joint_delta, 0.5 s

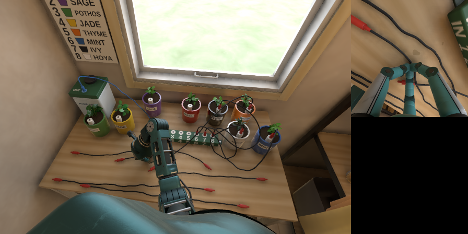R joints -55 20 88 42 -105 100, 255 376 17, 0 0 -100, 84 -54 0, 0, tips 0 -6 153, 6 3 152, -5 3 153. Torso joints 635. Base. Head 41 52. Camera 87 50 764, 47 41 -78, 66 -75 0

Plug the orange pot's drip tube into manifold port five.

R521531454500497474553t500533473i463479461m539477457 B500500500
